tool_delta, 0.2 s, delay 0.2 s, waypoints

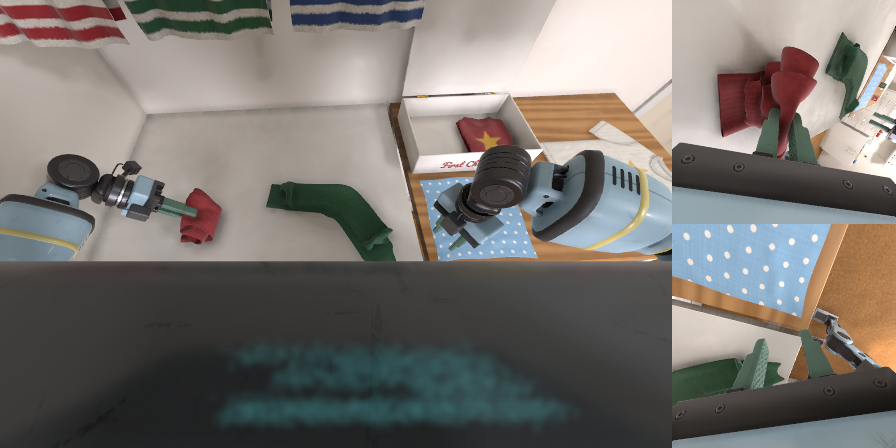R 243 514 243, 0 100 0, 54 1 -84, 40. L -357 545 320, 69 72 5, 72 -69 5, 13. Base. Head 0 62. Camera 728, 0 88 47, 100 0 0

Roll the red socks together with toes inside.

R500500500500500499500 L501475497503499501497 B500500500
